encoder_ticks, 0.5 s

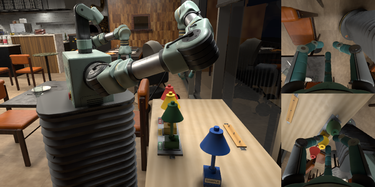R joints 122 55 -86 115 -113 138 35, 373 -274 360, 0 0 -100, -93 38 0, 30, tips 0 -23 147, 20 11 146, -19 11 146. L joints 127 73 -103 120 -117 132 -91, 354 378 289, 0 0 -100, -2 -100 0, 29, tips 0 23 146, 20 -11 146, -19 -11 146. Torso joints 326. Base. Camera -129 -935 559, 39 86 -32, 91 -42 -3
3436,2677,1067,3359,765,3623,2445,30,0,-23,147,20,11,146,-19,11,146,3495,2881,880,3411,713,3546,1010,29,0,23,146,20,-11,146,-19,-11,146,326,0,0,2048

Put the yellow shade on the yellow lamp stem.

done
